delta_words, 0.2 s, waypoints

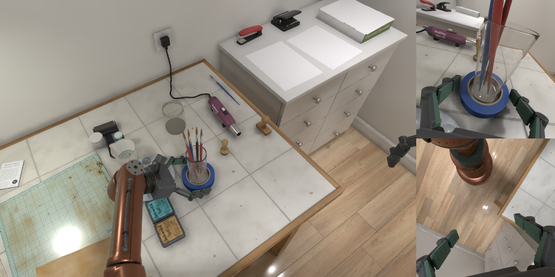R 479 560 330, 0 100 0, -98 0 20, 138. L -50 838 478, 76 50 41, 48 0 -88, 125. Camera 1617, -2 80 60, 100 2 0

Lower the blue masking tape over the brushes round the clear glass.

R right 0 L left 9 up 7 near 4 open 13
